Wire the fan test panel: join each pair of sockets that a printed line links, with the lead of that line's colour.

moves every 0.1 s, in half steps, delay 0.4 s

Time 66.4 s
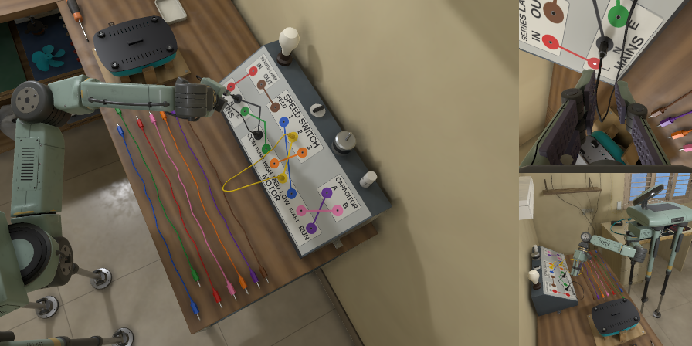C566 R492712400521577560463563431021e392687368

R479502510481446476500e502508502
R477504509483446476500e502508502
R477504509482444478500e496492498
R477506509482444480500e493478493
R477504511484444480500e495486495
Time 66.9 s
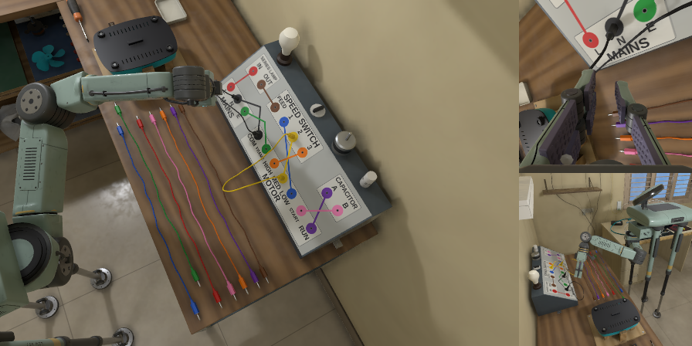C566 R488712403515584552510551415021e393690369

R475506511486442480500e494500499
R475508511486442482500e494492497
R475508511486442484500e493480493
R475510511488440484500e493486495
R475510509490442485500e496500500
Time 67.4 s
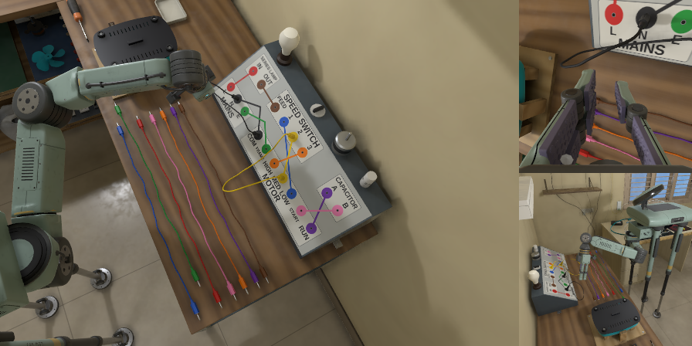C566 R481714405507590543565529430021e392689369

R475512511489442487500e498508502
R473514511489440487500e498506502
R473516511491438489500e494492497
R473516511493440491500e493482493
R473516511495442491500e495488495
